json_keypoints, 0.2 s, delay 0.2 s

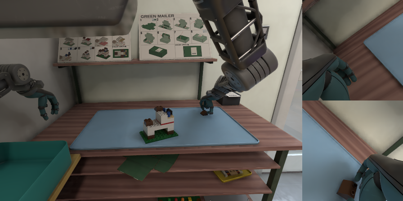R 551 -537 18, 1 -1 -100, 98 18 1, 24, tips 16 20 107, 16 74 108, 6 43 74, -10 40 66. L 386 246 127, 0 0 -100, -100 5 0, 43, tips 15 -18 124, 24 -76 125, 7 -76 125, -10 -40 66. Base. Camera -257 -168 399, 94 -5 -34, -6 -100 -3
{"right": {"points": [549.9, -536.0, 137.7, 529.4, -540.7, 17.5, 572.3, -533.0, 17.8], "thumb": [16.5, 20.2, 106.9], "index": [16.5, 74.2, 107.6], "middle": [5.8, 43.4, 74.2], "ring": [-9.8, 40.2, 65.9]}, "left": {"points": [386.0, 246.4, 247.0, 354.1, 247.8, 127.1, 417.1, 244.7, 126.9], "thumb": [15.1, -17.9, 124.2], "index": [23.6, -75.8, 125.5], "middle": [6.5, -76.2, 125.2], "ring": [-9.9, -40.5, 65.7]}, "base": [0.0, 0.0, 0.000]}

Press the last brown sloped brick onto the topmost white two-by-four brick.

{"right": {"points": [551.5, -535.2, 136.5, 533.2, -539.0, 16.5, 570.0, -532.1, 16.5], "thumb": [16.9, 23.3, 106.8], "index": [17.5, 66.2, 107.6], "middle": [5.7, 43.4, 74.3], "ring": [-9.9, 40.6, 65.4]}, "left": {"points": [386.2, 246.5, 247.1, 354.4, 247.9, 127.2, 417.2, 244.8, 127.0], "thumb": [15.0, -18.1, 124.2], "index": [22.8, -75.9, 125.4], "ring": [-9.9, -40.4, 65.8]}, "base": [-0.1, 0.0, 0.000]}
